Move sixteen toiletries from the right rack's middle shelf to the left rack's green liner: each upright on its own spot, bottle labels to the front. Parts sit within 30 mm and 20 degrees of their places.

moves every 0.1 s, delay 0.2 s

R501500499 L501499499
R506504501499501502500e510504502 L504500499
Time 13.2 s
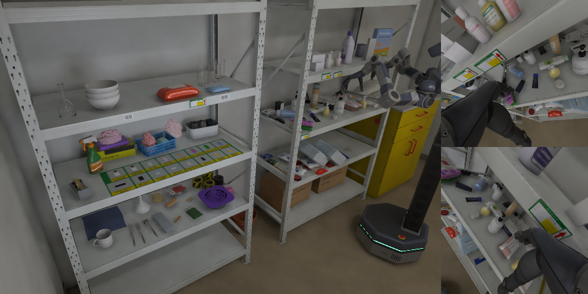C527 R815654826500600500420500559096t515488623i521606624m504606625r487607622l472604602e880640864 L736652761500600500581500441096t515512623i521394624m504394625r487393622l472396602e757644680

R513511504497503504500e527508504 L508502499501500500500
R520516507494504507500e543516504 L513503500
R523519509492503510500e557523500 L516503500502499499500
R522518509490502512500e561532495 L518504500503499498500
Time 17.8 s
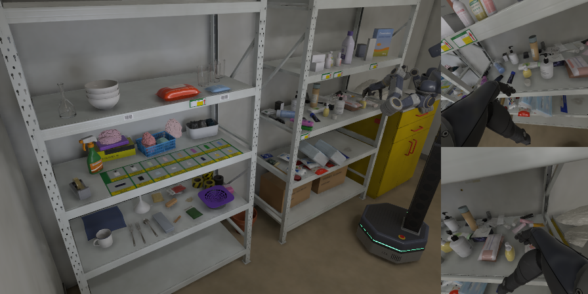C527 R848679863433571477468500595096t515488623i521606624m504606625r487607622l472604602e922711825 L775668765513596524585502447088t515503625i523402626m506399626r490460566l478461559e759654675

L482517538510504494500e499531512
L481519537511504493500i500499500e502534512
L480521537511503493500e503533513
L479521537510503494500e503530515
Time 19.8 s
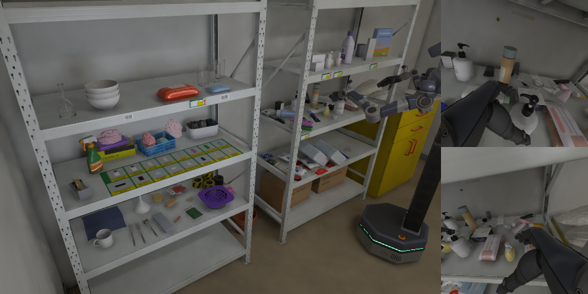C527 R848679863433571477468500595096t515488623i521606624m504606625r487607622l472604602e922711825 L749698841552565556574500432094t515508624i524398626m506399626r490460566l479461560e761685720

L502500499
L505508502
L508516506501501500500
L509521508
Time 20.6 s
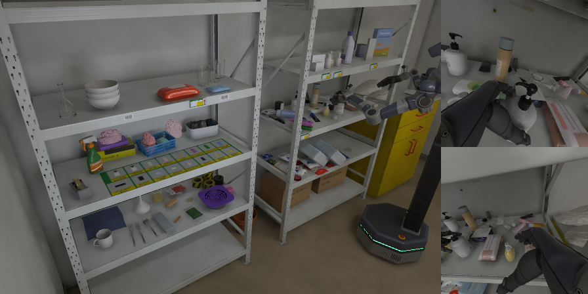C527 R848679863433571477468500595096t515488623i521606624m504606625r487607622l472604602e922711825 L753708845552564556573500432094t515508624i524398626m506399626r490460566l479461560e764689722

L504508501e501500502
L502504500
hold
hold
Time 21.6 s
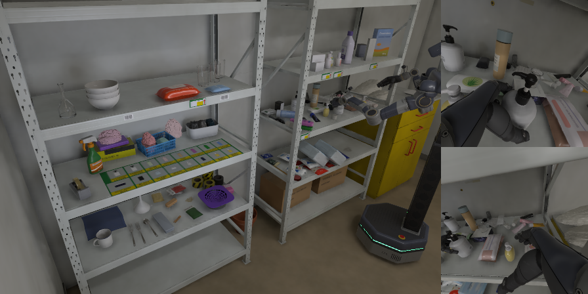C527 R848679863433571477468500595096t515488623i521606624m504606625r487607622l472604602e922711825 L755713847552564556573500432084t515502624i524403626m506402625r490460566l479461560e765691724

Lt500499500i500504500m500505500
Li500504500m500505500
Li500504500m501500500
Lt500490500m500503499
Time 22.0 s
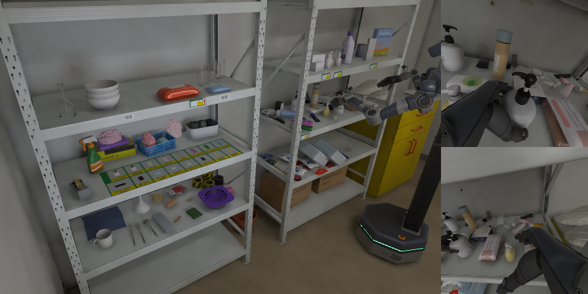C527 R848679863433571477468500595096t515488623i521606624m504606625r487607622l472604602e922711825 L755713847552564556573500432074t515498624i524409626m506408626r490460566l479461560e765691724

Lt501470498i499511500m500512498r500500498l500500498
Lt503453491i498520499m500521496r500500497l501500497
Lt504449488i498524498m500524495r500500497
Lt504449487i498526498m500526495r500500497l501499497
Lm499527495r500500497
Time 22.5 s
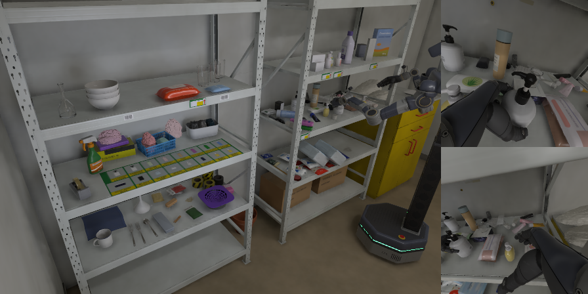C527 R848679863433571477468500595096t515488623i521606624m504606625r487607622l472604602e922711825 L755713847552564556573500432070t515495624i524410625m506410625r490460564l479461558e765691724

Lr500500497l500500498
Lr500500497l500500498
hold
Lt503449486m500526495r500499497l500499498
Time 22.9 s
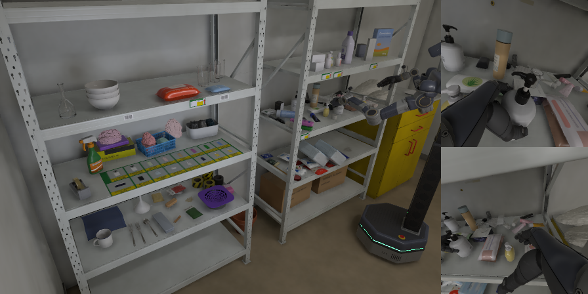C527 R848679863433571477468500595096t515488623i521606624m504606625r487607622l472604602e922711825 L755713847552564556573500432069t516495625i523411625m506410625r490460560l479460555e765691724

hold
L499499498
Lr500499499l500499498
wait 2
L500493497r499499499
L500486496
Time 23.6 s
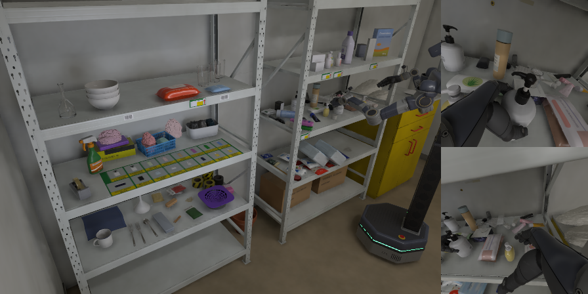C527 R848679863433571477468500595096t515488623i521606624m504606625r487607622l472604602e922711825 L755713847552564556573500432069t516495625i523411625m506410625r490458557l478459551e765691724

L501478493
L503474486
L505473475
L505475466
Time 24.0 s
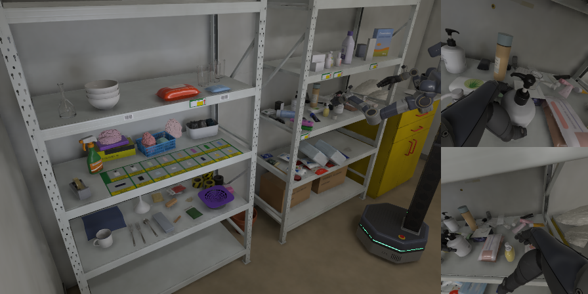C527 R847679863433571477468500595096t515488623i521606624m504606625r487607622l472604602e922711825 L754709846552564556573500432069t513494624i523411625m505410625r490458556l478458551e764689723

L506478459e496501466
L506479454501501500500e499503462
L507480451e502504461
L507480450e505504461
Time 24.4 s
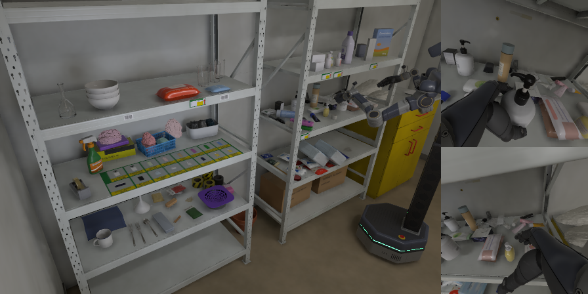C527 R848679863433571477468500595096t515488623i521606624m504606625r487607622l472604602e923711825 L756698833552564557574501432069t513494624i523411625m505410625r489458556l478458551e762689711

L507481450e508504462
L506480450e510503463
L506480450e511502464
L506481450e513501465
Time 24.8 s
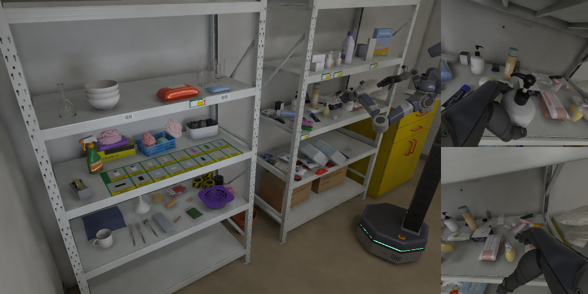C527 R847679863433571477468500595096t515488623i521606624m504606625r487607622l472604602e922711825 L759690811552564557573501432069t513494624i523411625m505410625r489458556l478458551e764692693

L506481451e514501468
L506480451t507450487r500499500e516500468
L506481451e517499469
L507481451e519499471
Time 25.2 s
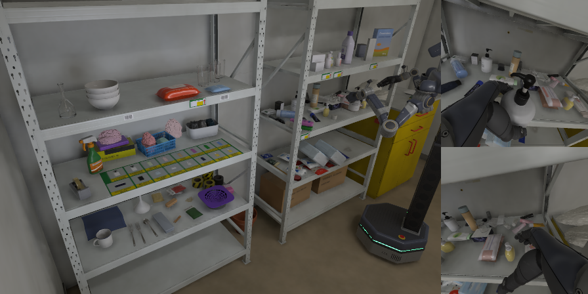C527 R847679863433571477468500595096t515488623i521606624m504606625r487607622l472604602e922711825 L761683790551564557573501432069t513494624i523411625m505409625r489458556l478458551e770693677

L508480450e520499473
L508480451e520498475
L507482454
L506483459
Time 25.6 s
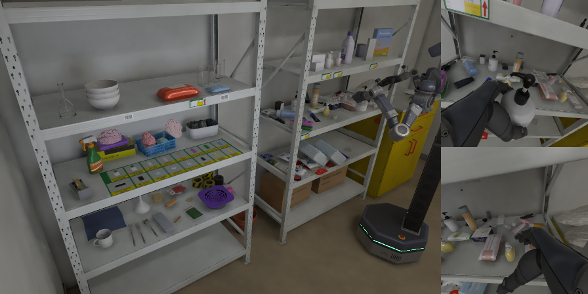C527 R847679863433571477468500595096t515488623i521606624m504606625r487607622l472604602e922711825 L763675768551564557574501432069t514494625i523411625m505410625r490457556l478458551e779693664

L505486466
L504489475
L503493486
L502496495500500499500
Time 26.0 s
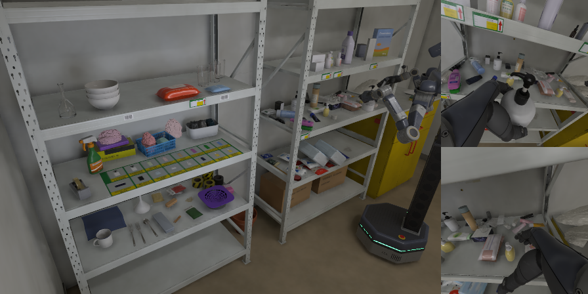C527 R847679863433571477468500595096t515488623i521606624m504606625r487607622l472604602e922711825 L766668750551564557573501432069t515494625i523411625m505410625r490457556l478458551e787692656

hold
hold
hold
hold
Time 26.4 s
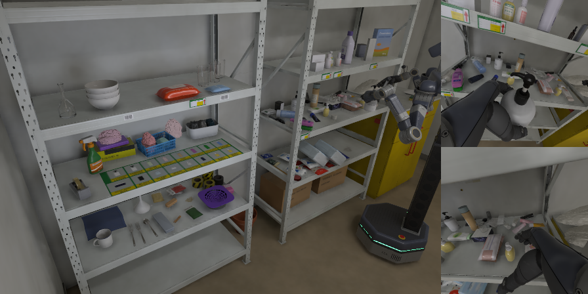C527 R847679863433571477468500595096t515488623i521606624m504606625r487607622l472604602e922711825 L766667747552564557573500432069t515494625i523411625m505410625r490457556l478458551e788692655

L501498500
hold
L502499500
hold
hold
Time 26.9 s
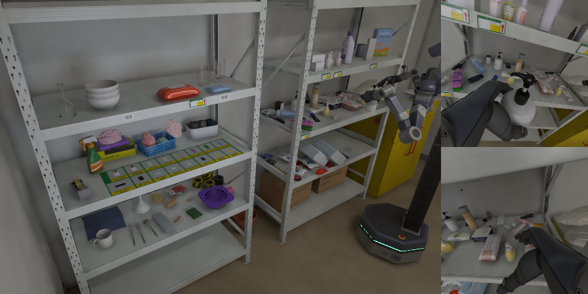C527 R847679863433571477468500595096t515488623i521606624m504606625r487607622l472604602e922711825 L766667747552564557573500432069t515494625i523411625m505410625r490457556l478458551e788692655

hold
B500502499
B501507497
B503514494
B504521491
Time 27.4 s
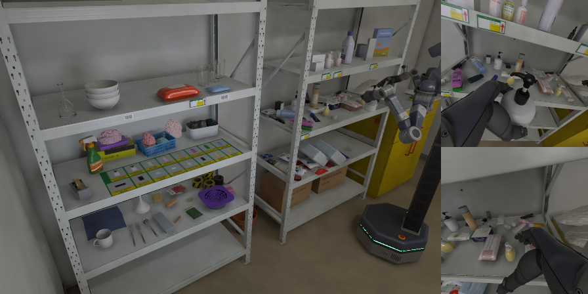C527 R847679863433571477468500595096t515488623i521606624m504606625r487607622l472604602e922711825 L767667747552564557573500432069t515494625i523411625m505410625r490457556l478458551e788692655

B505528489
B507535486
B508541483
B509546481
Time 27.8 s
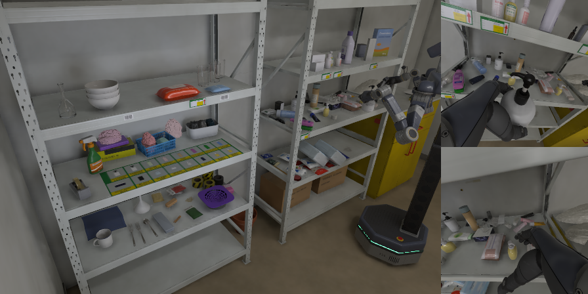C527 R845679858432571479470500595096t515488623i521606624m504606625r487607622l472604602e918711818 L761667744554564555571500430069t515494625i523411625m505410625r490457556l478458551e780692651

B510551479
L500498498 B511555477
B512559475
B513562474
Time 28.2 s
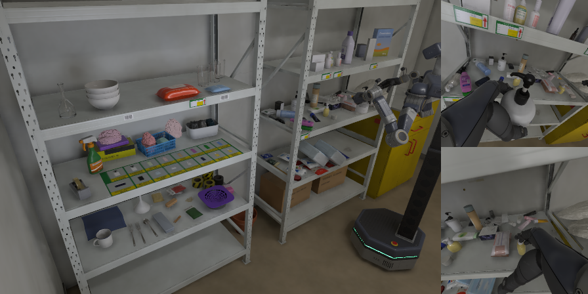C527 R836679845431571483476500597096t515488623i521606624m504606625r487607622l472604602e907711801 L746667737557564552567500426069t515494625i523411625m505410625r490457556l478458551e759692643

B513564474
B513565473
B513565473
B513565473
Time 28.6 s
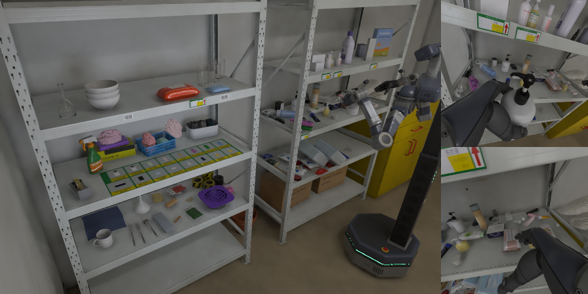C527 R824679829430571489484500599096t515488623i521606624m504606625r487607622l472604602e891711780 L725667728561564547561500421069t515494625i523411625m505410625r490457556l478458551e731692634

B513564474
B513562474
B512559475
B511556477
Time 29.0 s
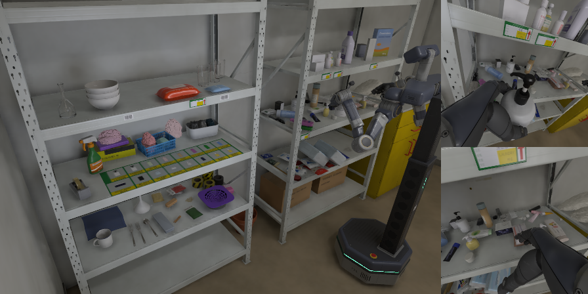C527 R809679813430571495492500600096t515488623i521606624m504606625r487607622l472604602e873711758 L702667721565564542554500416069t515494625i523411625m505410625r490457556l478458551e701692626

B510551479
B509546480
B508541482
B507536485
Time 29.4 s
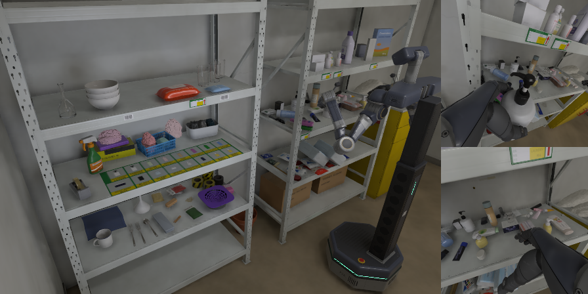C527 R795679800429571500499500600096t515488623i521606624m504606625r487607622l472604602e855711741 L682667716568564537548500412069t515494625i523411625m505410625r490457556l478458551e674692622

B506529489
B504522491
L503498500 B503515494
B501508497
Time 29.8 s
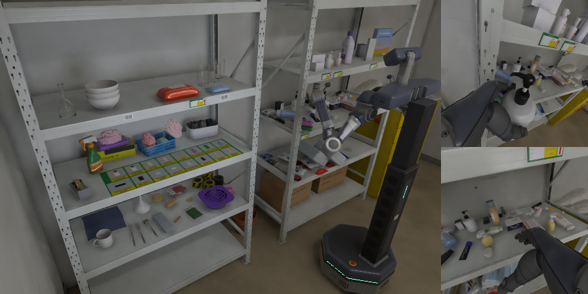C527 R787679794429571503504500600096t515488623i521606624m504606625r487607622l472604602e843711731 L670667715569564534544500410069t515494625i523411625m505410625r490457556l478458551e657692621

B502506499
B505514499
B511529500
B516541500
